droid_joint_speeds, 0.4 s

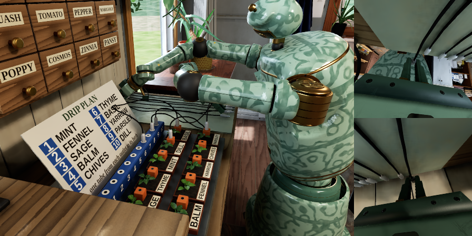R joints 123 19 -117 66 -132 53 -122, 844 -168 17, 73 -4 -68, 7 100 1, 12. L joints 116 -9 -98 80 -80 113 36, 359 -95 31, -69 13 -71, -22 -97 4, 11. Torso joints 85. Base. Camera 422 882 463, 11 -89 -44, -99 -12 -1

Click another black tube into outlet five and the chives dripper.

[0.28, 0.23, 0.26, 0.49, 0.44, 0.55, 0.35, 1.00, 0.53, 0.11, 0.31, 0.35, -0.17, -0.02, -0.36, 1.00, 0.000, 0.000, 0.000, 0.000]
